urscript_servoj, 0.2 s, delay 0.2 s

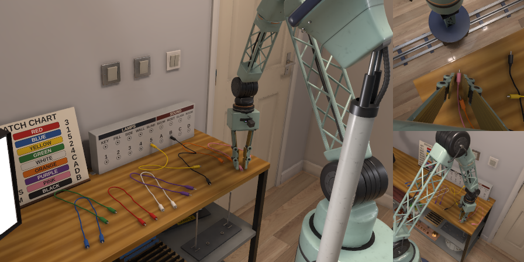R joints 18 32 127 4 28 -168, 555 -162 28, -11 7 -99, 56 83 0, 25. Torso joints 30. Camera -284 1011 849, 62 -66 -43, -71 -70 4
servoj([0.3198, 0.5559, 2.2197, 0.0732, 0.4927, -2.9385])
rq_move(218)
set_torso([0.030])

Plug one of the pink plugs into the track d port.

servoj([0.3193, 0.5621, 2.2257, 0.0734, 0.4753, -2.9387])
rq_move(233)
